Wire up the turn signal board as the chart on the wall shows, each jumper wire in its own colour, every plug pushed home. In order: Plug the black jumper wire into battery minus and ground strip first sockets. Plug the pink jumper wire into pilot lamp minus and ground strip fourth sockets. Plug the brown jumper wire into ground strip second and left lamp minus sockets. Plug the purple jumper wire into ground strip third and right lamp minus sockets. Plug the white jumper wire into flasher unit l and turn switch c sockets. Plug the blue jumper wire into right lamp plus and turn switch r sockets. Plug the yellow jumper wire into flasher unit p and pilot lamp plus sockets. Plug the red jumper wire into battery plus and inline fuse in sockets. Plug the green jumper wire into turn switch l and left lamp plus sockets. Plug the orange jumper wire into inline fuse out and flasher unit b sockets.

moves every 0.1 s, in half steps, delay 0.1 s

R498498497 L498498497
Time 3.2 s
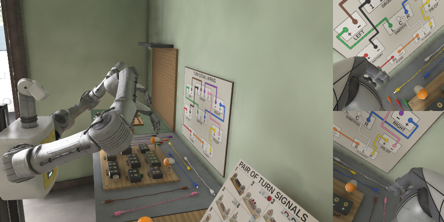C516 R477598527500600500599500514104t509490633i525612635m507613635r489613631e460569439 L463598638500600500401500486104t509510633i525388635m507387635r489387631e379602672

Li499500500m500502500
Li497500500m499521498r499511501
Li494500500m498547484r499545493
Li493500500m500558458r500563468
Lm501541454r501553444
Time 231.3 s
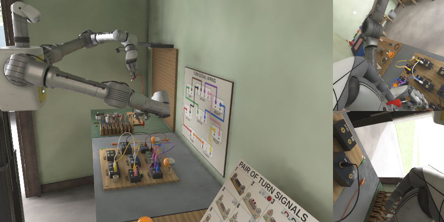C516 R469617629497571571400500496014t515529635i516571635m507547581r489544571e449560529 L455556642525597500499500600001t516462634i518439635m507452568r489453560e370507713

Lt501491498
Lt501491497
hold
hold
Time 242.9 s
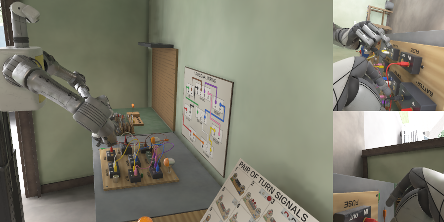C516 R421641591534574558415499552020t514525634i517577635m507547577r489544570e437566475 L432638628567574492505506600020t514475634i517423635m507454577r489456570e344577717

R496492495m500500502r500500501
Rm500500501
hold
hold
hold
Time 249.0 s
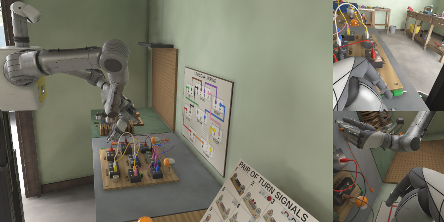C516 R466611602570571511485500599021t514525634i517577635m507547580r489544571e451518506 L415656641441579484474500596006t516465634i517433636m507453580r489457571e378566705

R563500511500498500500 L482486466504500485500t500497500i500505500
R549502509500498500500e501510502 L485490473503500488500t500497500
R533500508 L489494481501500492500t500497500i500505500
R516500505 L493496490t501496500i501505500
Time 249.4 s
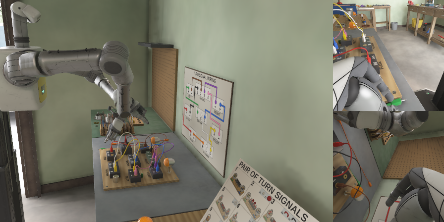C516 R477612604570571512483500599021t514525634i517577635m507547580r489544571e451520506 L412655635448584486474500597000t517462634i517438636m507453580r489457571e376563708

Li501506500
Lt501496500i501505499
Lt500496500i500504499
hold
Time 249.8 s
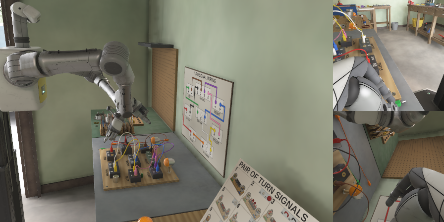C516 R478612604570571512483500599021t514525634i517577635m507547580r489544571e451520506 L412655635448584485474501596000t517458634i518444636m507453580r489457571e376563708

Li500501500
L495502494t500494498i501507498m500500499r500500499
L492508486t501493497i502509497m500500497r500500497
L491518477502500499500t501492497i502510497m500500496r500500497
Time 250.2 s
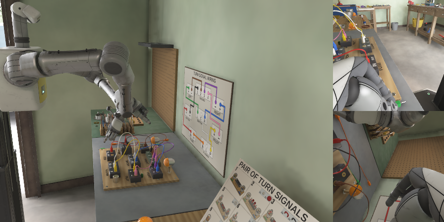C516 R478612604570571512483500599021t514525634i517577635m507547580r489544571e451520506 L411655634448584485474501596000t517457634i518445636m507453579r489457570e376564708

L488526469t500496499i500505499r500500497
L487526472t500496499m500500497r500500497e514518482
L491524482m500500497r500499497
L496516498i501503499
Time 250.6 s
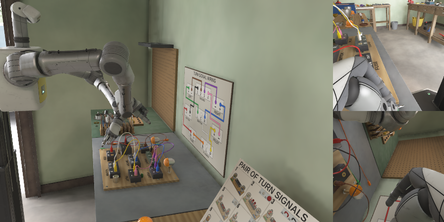C516 R478612604570571512483500599021t514525634i517577635m507547580r489544571e451520506 L409661629448584486474500596000t517458634i518446635m507452574r489456566e378567705

L495510506i501502499m499500500r500499500
L493504518t501496499m500500501r500500501
L488500531i500501500m500500502r500500502
L485500541t501496499i499500500m500500503r500501502
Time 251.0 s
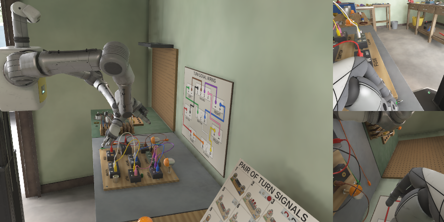C516 R478612604570571512483500599021t514525634i517577635m507547580r489544571e451520506 L408662632448584486474500596000t517459635i519446635m507452575r489456567e376568707

L485500543t501496499i500499500r500501502
L488496538t501494498i501503499r500500501
L490490530t501496498i501502499m500500499r500499499
L504484522501500504500t501497499i500499500r500499499e507490500
